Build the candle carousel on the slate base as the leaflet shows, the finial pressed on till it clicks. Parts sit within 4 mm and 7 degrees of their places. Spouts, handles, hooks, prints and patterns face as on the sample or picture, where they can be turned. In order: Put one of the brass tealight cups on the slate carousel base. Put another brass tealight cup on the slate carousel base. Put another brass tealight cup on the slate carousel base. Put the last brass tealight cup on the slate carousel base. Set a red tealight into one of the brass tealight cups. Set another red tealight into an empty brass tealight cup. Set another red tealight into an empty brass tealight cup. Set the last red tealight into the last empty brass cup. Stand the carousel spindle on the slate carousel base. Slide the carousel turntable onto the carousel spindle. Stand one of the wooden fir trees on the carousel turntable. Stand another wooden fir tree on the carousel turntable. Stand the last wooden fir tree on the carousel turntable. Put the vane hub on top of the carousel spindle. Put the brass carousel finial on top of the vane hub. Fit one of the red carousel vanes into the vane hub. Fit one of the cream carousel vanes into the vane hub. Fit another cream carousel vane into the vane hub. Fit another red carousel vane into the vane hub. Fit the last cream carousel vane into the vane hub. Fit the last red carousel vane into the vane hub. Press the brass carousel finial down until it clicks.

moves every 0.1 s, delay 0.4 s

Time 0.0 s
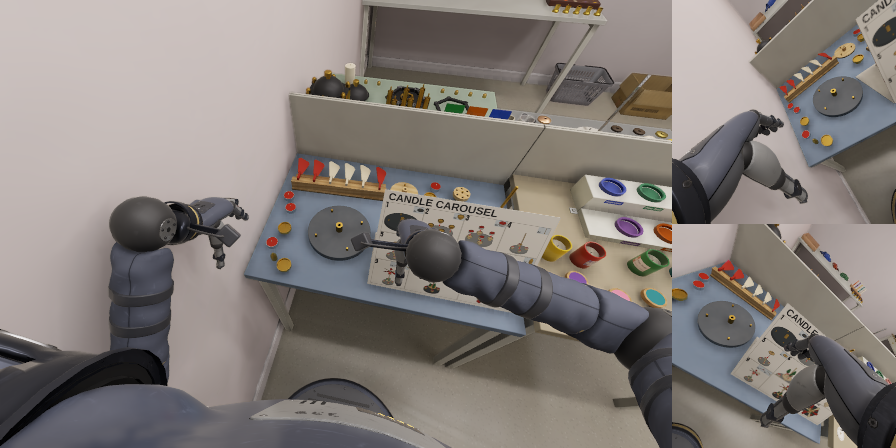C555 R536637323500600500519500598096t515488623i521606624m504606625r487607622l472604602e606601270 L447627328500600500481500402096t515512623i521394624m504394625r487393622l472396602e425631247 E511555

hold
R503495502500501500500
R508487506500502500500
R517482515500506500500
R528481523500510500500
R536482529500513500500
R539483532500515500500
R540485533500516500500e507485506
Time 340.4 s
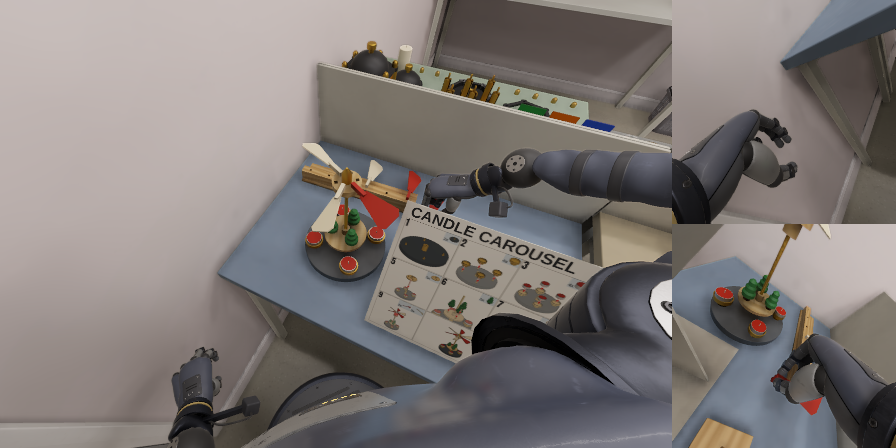C555 R558641354492600498411494544000t516537624i516555625m507545563r490543556l478542551e625555293 L430685274489597523543526413030t515476624i523431625m507431625r490460566l479461560e434616167 E479555

R464462497500499500500
R465462495
R465462494
R464462494500499500500e488491518 Le500500499
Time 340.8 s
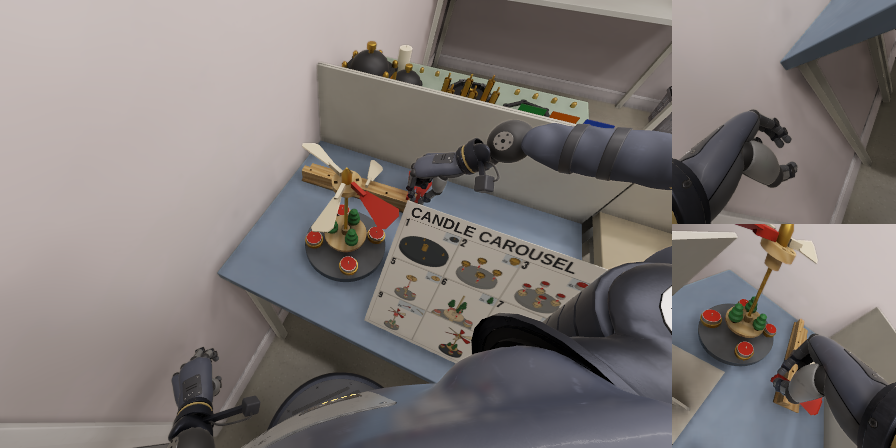C555 R547629357492600498410494543000t516537624i516555625m507545563r490543556l478542551e624554296 L430685274489597523543526413030t515476624i523431625m507431625r490460566l479461560e434617167 E479555

R464462494
R465463494
R467467494
R469471494500499500500
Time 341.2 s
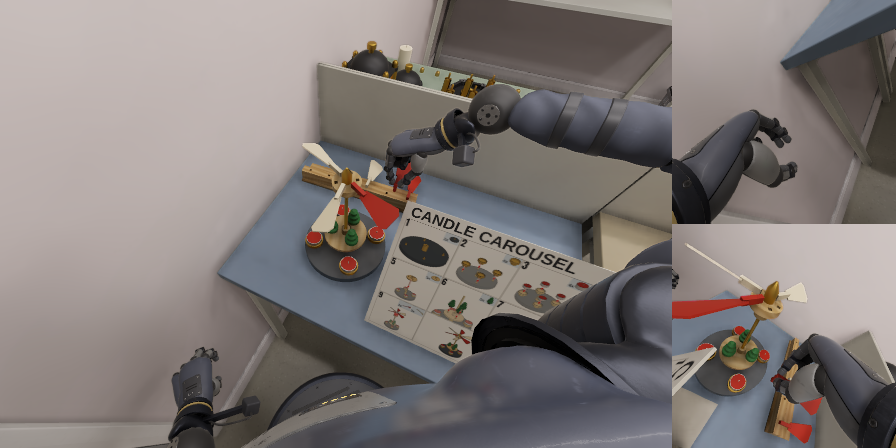C555 R530610355492600498410494542000t516537624i516555625m507545563r490543556l478542551e619551304 L430685274489597523543526413030t515476624i523431625m507431625r490460566l479461560e434617167 E479555

R475482496
R483493497
R492499499
hold
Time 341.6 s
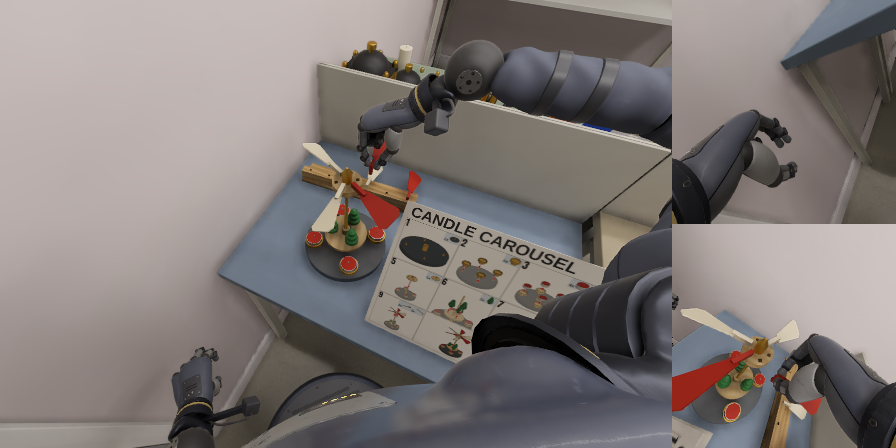C555 R517597353492600498409494542000t516537624i516555625m507545563r490543556l478542551e614548310 L430685274489597523543526413030t515476624i523431625m507431625r490460566l479461560e434616167 E479555

hold
hold
Rt500508498
hold
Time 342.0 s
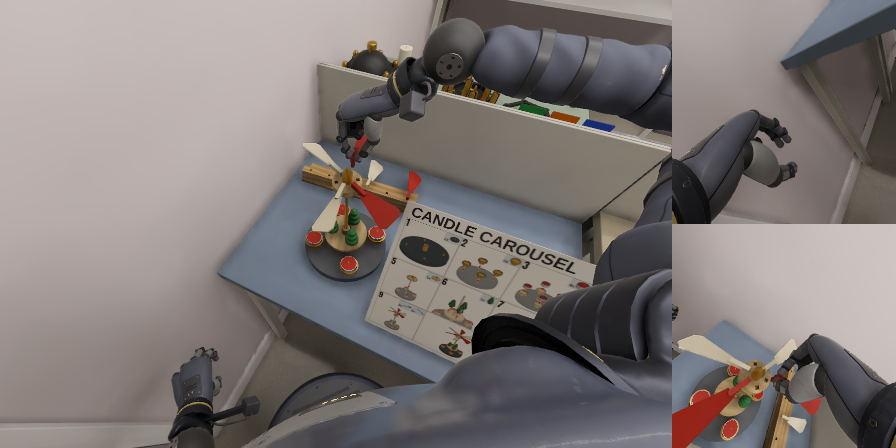C555 R509592352493600498409494541000t516537624i516555625m507545563r490543556l478542551e609546315 L430685274489597523543526413030t515476624i523431625m507431625r490460566l479461560e434616166 E479555

hold
hold
hold
hold
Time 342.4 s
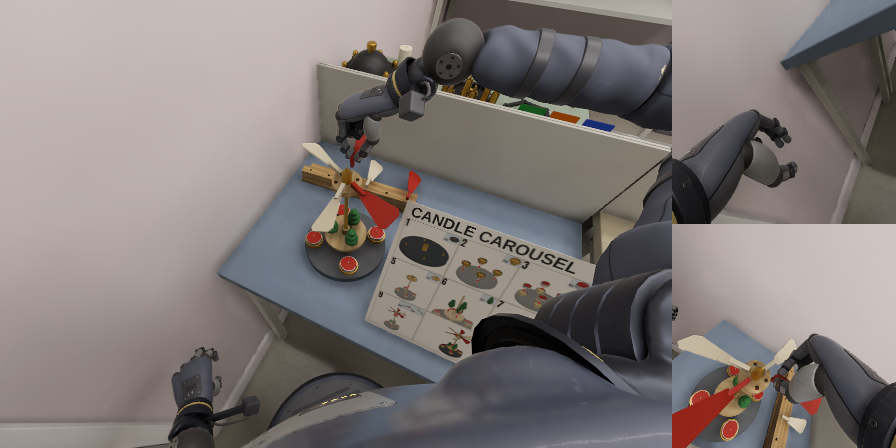C555 R509592352492600498409494541000t516536624i516555625m507545563r490543556l478542551e609546315 L430685274489597523543526413030t515476624i523431625m507431625r490460566l479461560e434616166 E479555

R499501498502500499500
R498501496505501498500
R497502495507501497500
R497503494508501497500
R498503495507501497500
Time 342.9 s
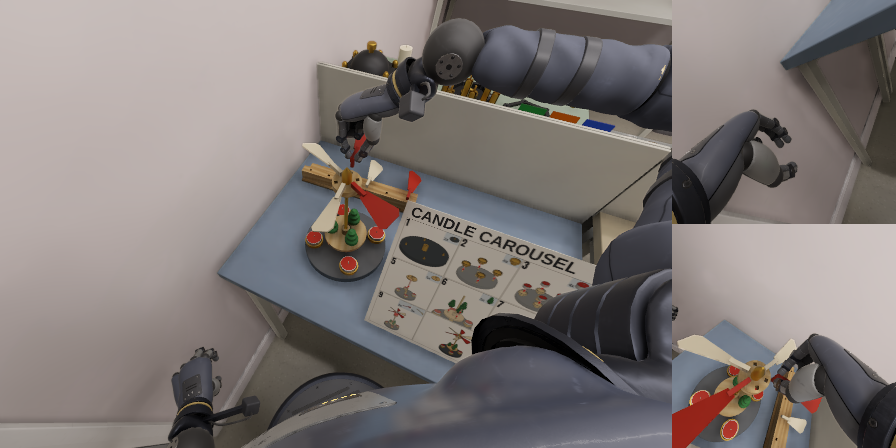C555 R509592352493600499409494541000t515537624i516555625m507545563r490543556l478542551e609546315 L430685274489597523543526413030t515476624i523431625m507431625r490460566l479461560e434616166 E479555

R499503496505500498500
R499503498503500499500e500496500
R500503500
R500503500
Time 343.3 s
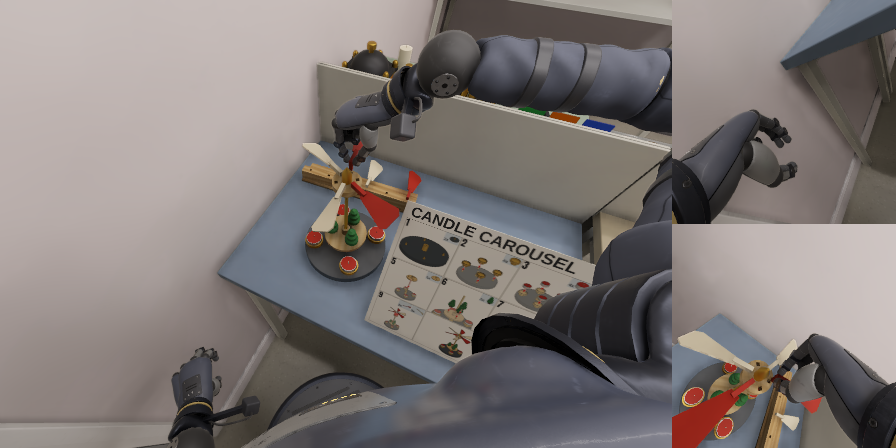C555 R508593350497600509409494542000t515537624i516555625m507545563r490543556l478542551e609545316 L430685274489597523543526413030t515476624i523431625m507431625r490460566l479461560e434616167 E479555

R500504500
R500504500
R500504500
R500505500
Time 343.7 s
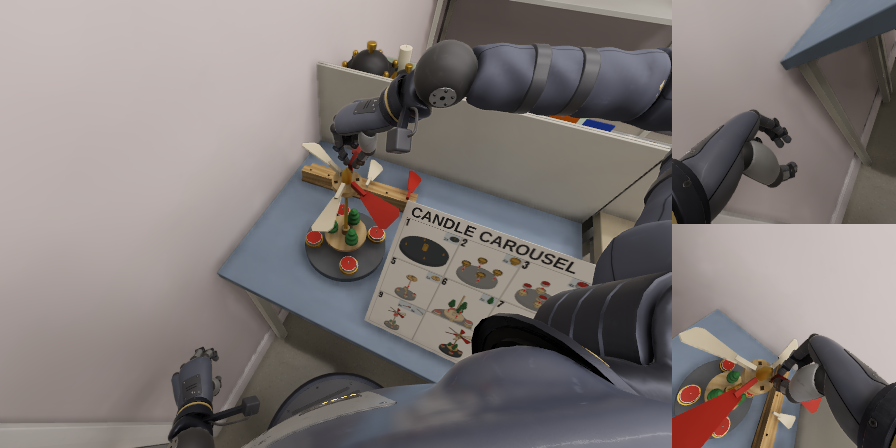C555 R508594350498599512409493541000t515537624i516555625m507545563r490543556l478542551e609544316 L430684274489597523543526413030t515476624i523431625m507431625r490460566l479461560e434616167 E479555

R500506500
hold
hold
hold
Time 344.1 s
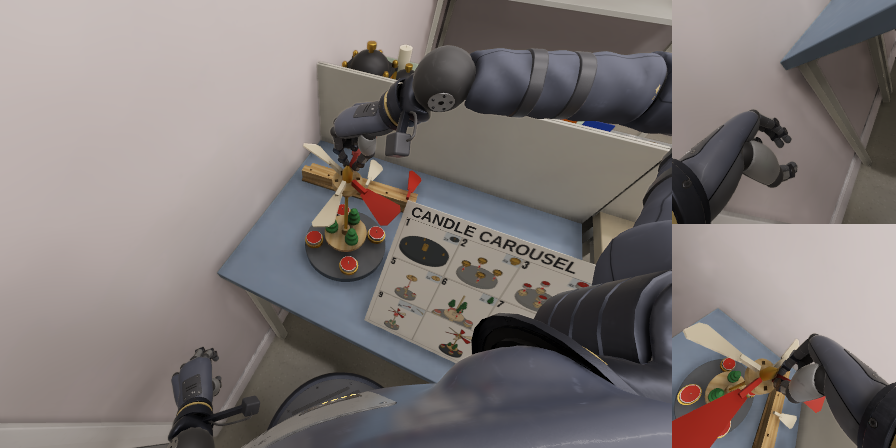C555 R508596350498599512409493541000t515537624i516555625m507545563r490543556l478542551e609545316 L430684274489597523543526413030t515476624i523431625m507431625r490460566l479461560e434616167 E479555

Rt503508498
hold
hold
hold
R500497501
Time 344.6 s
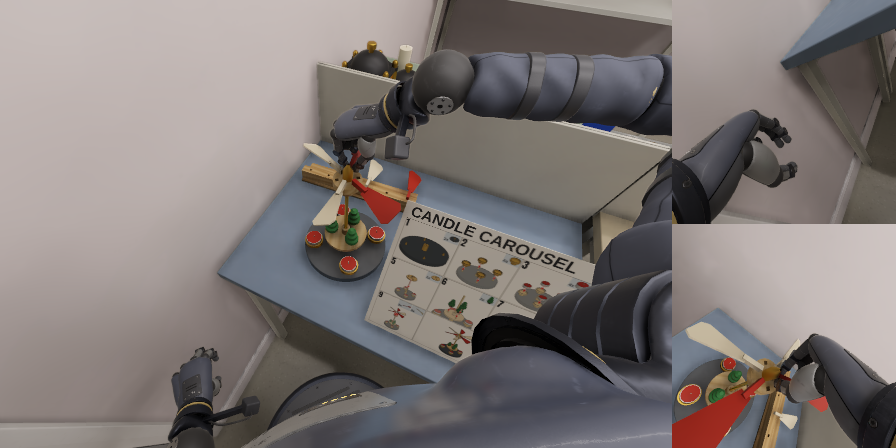C555 R508597350498599512409493541000t515537624i516555625m507545563r490543556l478542551e609545316 L430685274489597523543526413030t515476624i523431625m507431625r490460566l479461560e434616167 E479555

R500493500
R500490500
R500489500
R500492500
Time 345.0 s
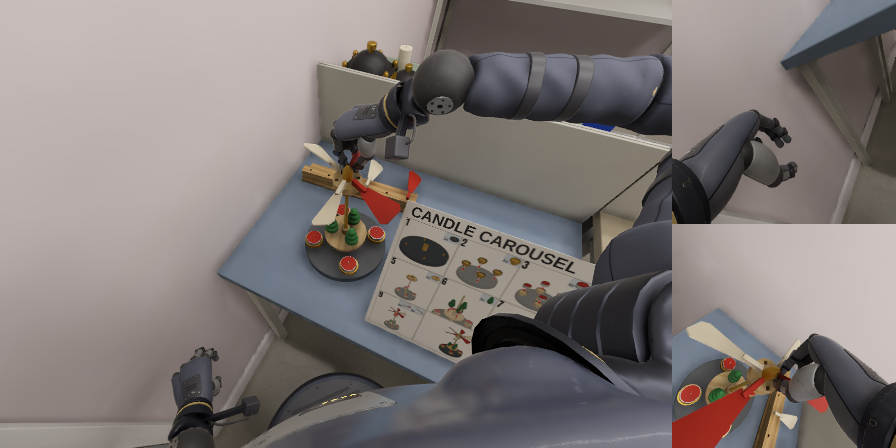C555 R508596350498599512409493541000t516536624i516555625m507545563r490543556l478542551e609545316 L430685274489597523543526413030t515476624i523431625m507431625r490460566l479461560e434616167 E479555

hold
Rt500508498
hold
hold
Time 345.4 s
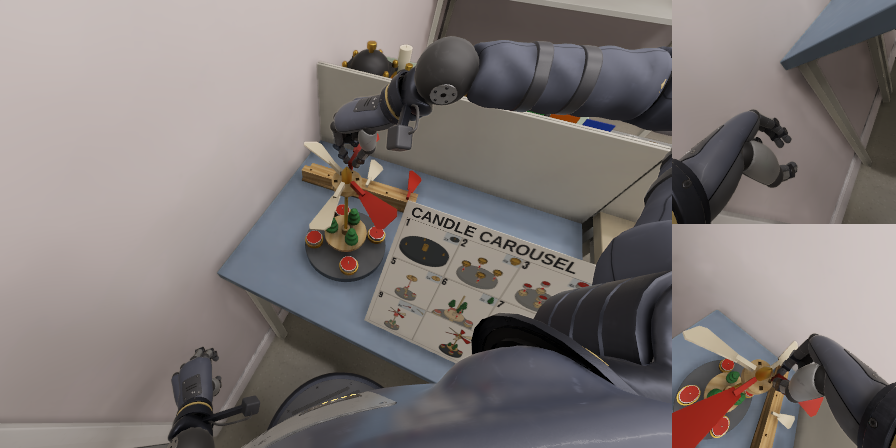C555 R508593350498599512409493541000t517536624i516555625m507545563r490543556l478542551e609544316 L430684274489597523543526413030t515476624i523431625m507431625r490460566l479461560e434616167 E479555

hold
hold
hold
hold
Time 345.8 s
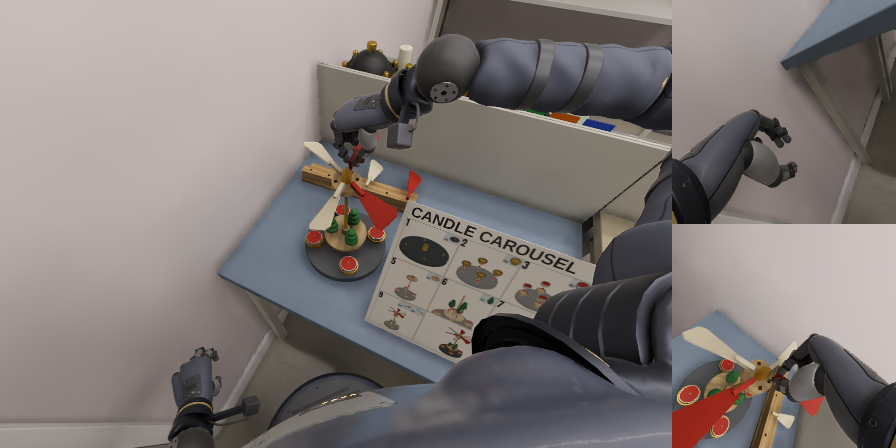C555 R508593350498599512409493541000t516536625i516555625m507545563r490543556l478542551e609544316 L430685274489597523543526413030t515476624i523431625m507431625r490460566l479461560e434616166 E479555

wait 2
R499501500501500499500
R499503501502501498500
R499504501502501498500
R499505501502501498500
R500504500
R500503499
R500503500
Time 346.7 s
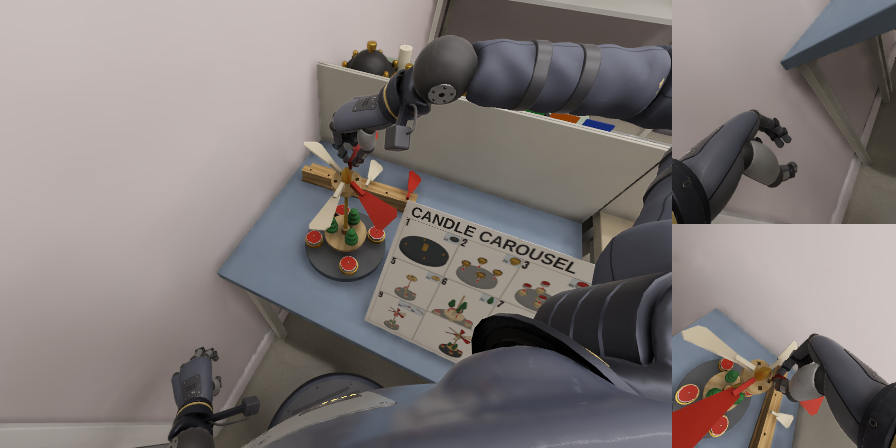C555 R508593350500599513409494542000t516536625i516555625m507545563r490543556l478542551e608544316 L430684274489597523543526413030t515476624i523431625m507431625r490460566l479461560e434616167 E479555

R500503500
R500504500
R500506500
R501507501
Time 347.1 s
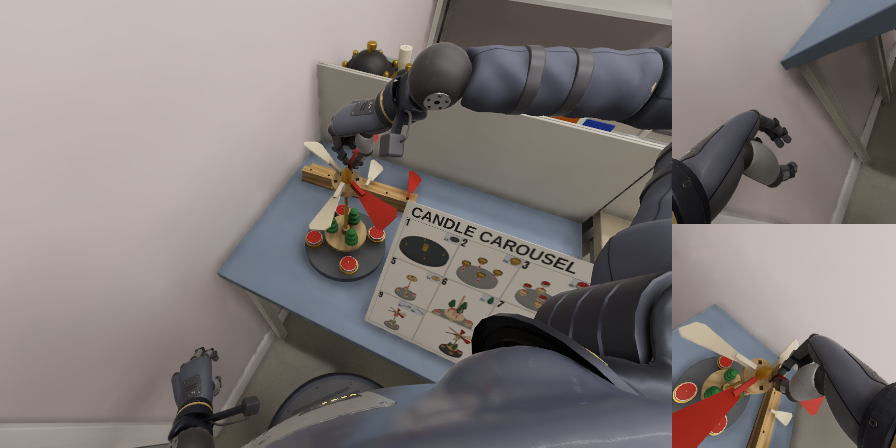C555 R507595350501599515410495543000t516536625i516555625m507545563r490543556l478542551e607544317 L430685274489597523543526413030t515476624i523431625m507431625r490460566l479461560e434616166 E479555

R501506501
hold
R500504500
hold
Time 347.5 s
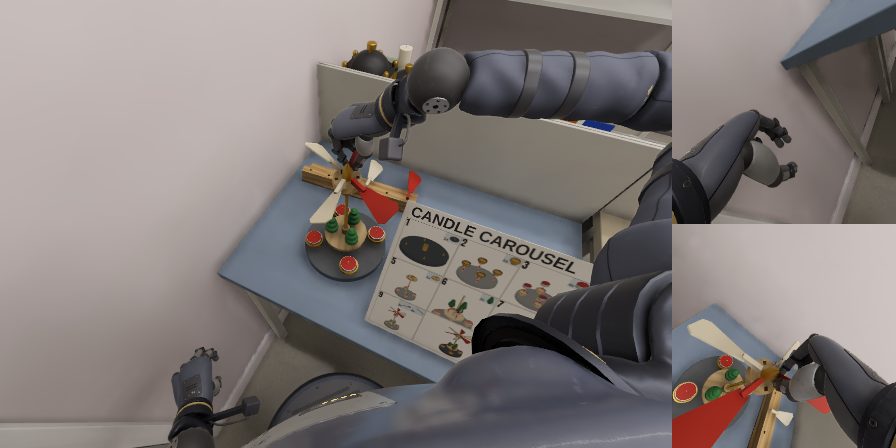C555 R507596350501599515410495543000t516537625i516555625m507545563r490543556l478542551e607545317 L430685274489597523543526413030t515476624i523431625m507431625r490460566l479461560e434616167 E479555

hold
hold
hold
hold
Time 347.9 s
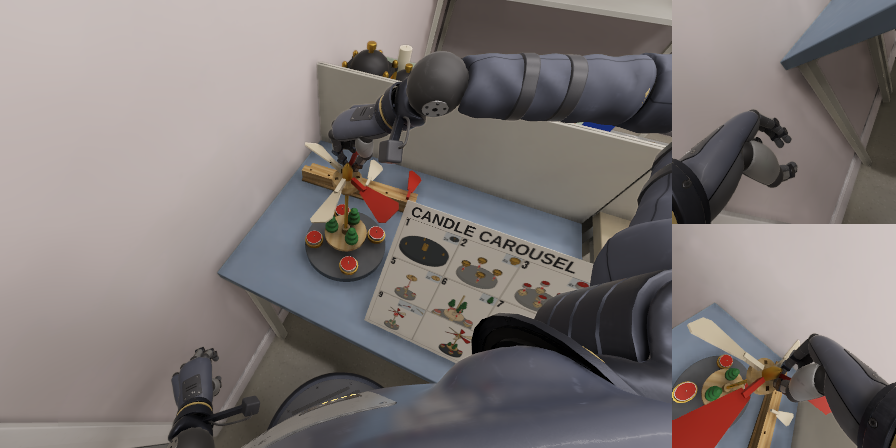C555 R507597351501599516410494543000t516537625i516555625m507545563r490543556l478542551e607545317 L430685274489597523543526413030t515476624i523431625m507431625r490460566l479461560e434616167 E479555

hold
hold
hold
R501499500
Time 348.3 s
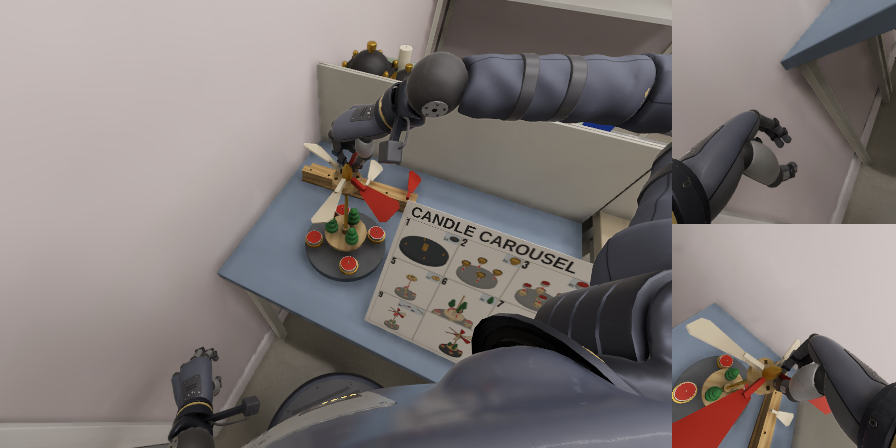C555 R507597351501599515410494543000t516537625i516555625m507545563r490543556l478542551e607545317 L430685274489597523543526413030t515476624i523431625m507431625r490460566l479461560e434616167 E479555

R501494500
R500490500
R499489500
hold
R500498500
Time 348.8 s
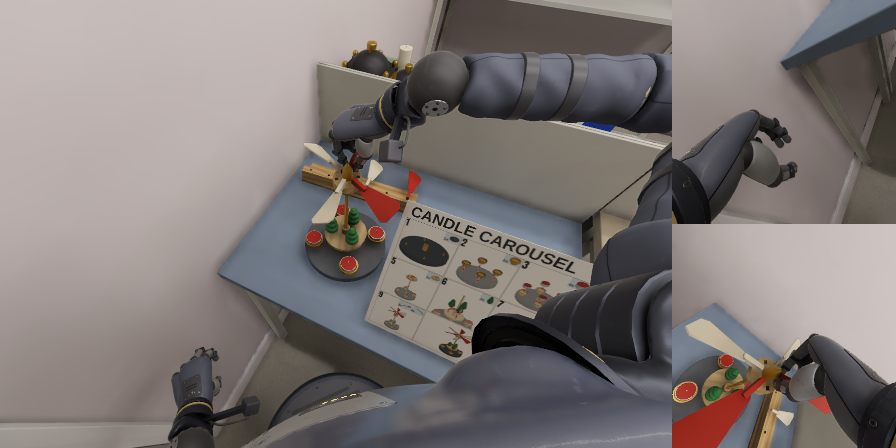C555 R508597351501599515410495543000t516536625i516555625m507545563r490543556l478542551e607545317 L430685274489597523543526413030t515476624i523431625m507431625r490460566l479461560e434616167 E479555

hold
hold
hold
hold
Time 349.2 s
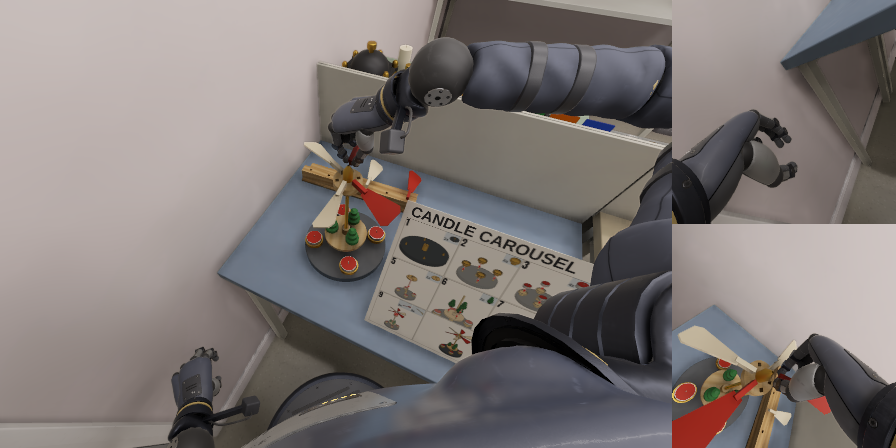C555 R508593351501599515410495543000t516536625i516555625m507545563r490543556l478542551e607544317 L430684274489597523543526413030t515476624i523431625m507431625r490460566l479461560e434616167 E479555

Rt500509497
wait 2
R500501500497500501500
R500501501493500502500
R501502502489500504500
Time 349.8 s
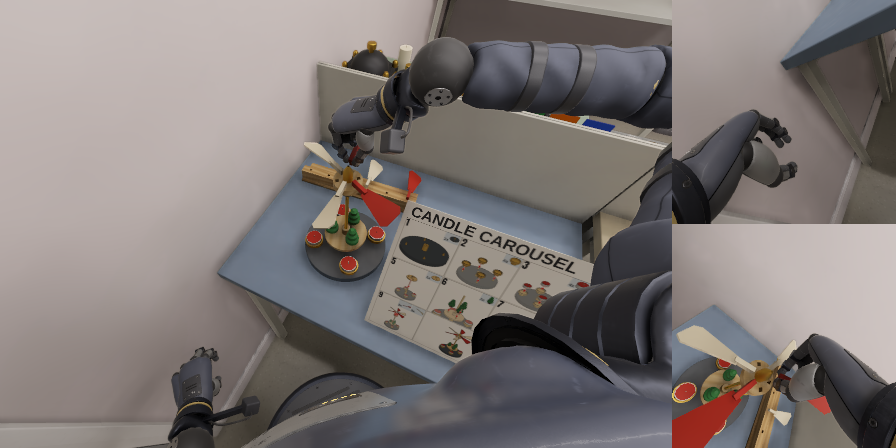C555 R508593351501599515410495543000t515536625i516555625m507545563r490543556l478542551e607544317 L430685274489597523543526413030t515476624i523431625m507431625r490460566l479461560e434616167 E479555

R501503503487500505500
R501504503487500506500
R501504503488499505500
R501504502490499504500
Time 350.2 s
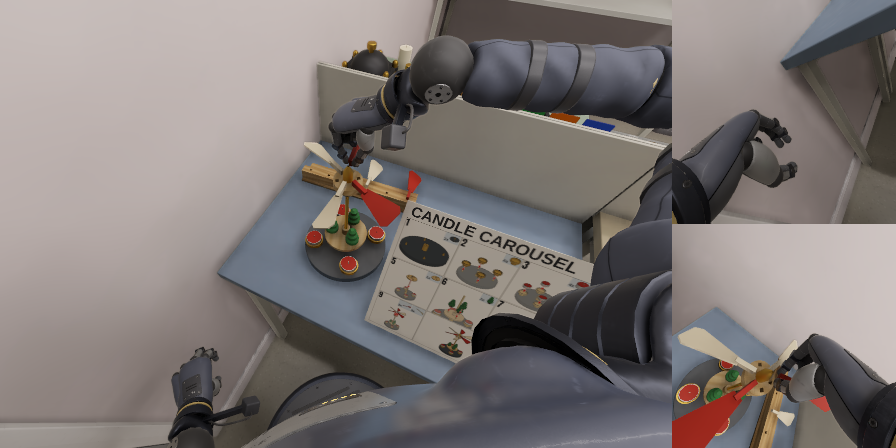C555 R508594351500599510410496543000t515537624i516555625m507545563r490543556l478542551e607544317 L430684274489597523543526413030t515476624i523431625m507431625r490460566l479461560e434616167 E479555

R500503501493500503500
R500503500496500502500
R501503500
R501503500
